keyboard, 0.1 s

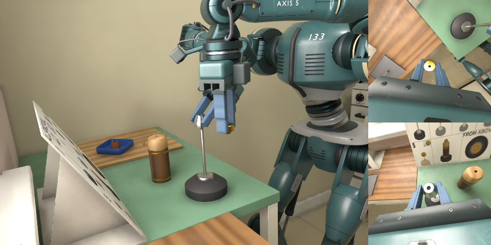R 24 199 742, -60 68 -43, -58 1 82, 34. L 66 162 561, 0 100 1, 49 0 87, 26. Base. Camera 1247, -2 26 96, 100 9 0

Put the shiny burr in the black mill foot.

R> f7 x14 L> x15
